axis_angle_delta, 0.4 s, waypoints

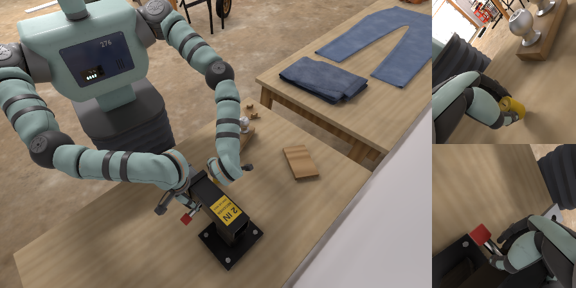R 553 24 135, 52 30 -80, -81 -14 -57, 22, tips 13 21 104, 18 57 106, 3 56 105. L 460 164 53, 0 0 -100, 100 -8 0, 21, tips 12 -21 104, 18 -54 106, 3 -55 105. Base. Camera 844 -60 765, -55 33 -77, 56 83 -4

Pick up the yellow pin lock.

right position: 0.0 -0.2 -0.1; rotation: 0.31 -0.65 0.70 4.6; gripper: 3.8; thumb: 0.0 -0.9 0.0; index: 0.0 0.9 -0.1; middle: 0.0 1.0 0.0
left position: 0.0 0.0 0.0; gripper: 0.6; thumb: 0.3 -2.6 -1.0; index: -0.1 1.9 -0.7; middle: 0.1 0.8 -0.3
base: 0.0 0.0 0.0
